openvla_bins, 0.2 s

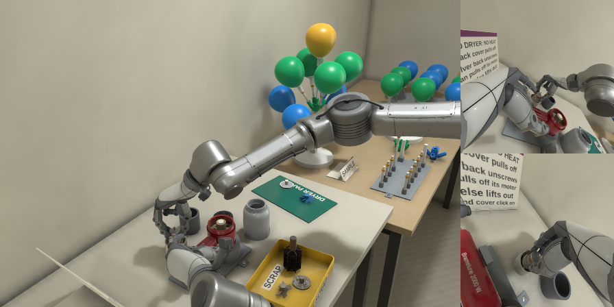R -144 201 1063, 4 88 46, -99 -2 12, 23, tips 15 30 135, 26 69 136, 7 69 136, -11 43 71. L -65 192 896, 28 -12 95, 96 10 -27, 55, tips 11 -2 134, 16 -100 135, 6 -47 80, -11 -44 71. Base. Camera 735, -4 -89 -46

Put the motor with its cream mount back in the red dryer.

128 127 128 128 127 127 14 128 137 125 128 125 127 128 124 127 128 128 126 128 128 128 128 128 128 136 128 128 128 128 128 128 128 128 128 128 128 128 128 128 128
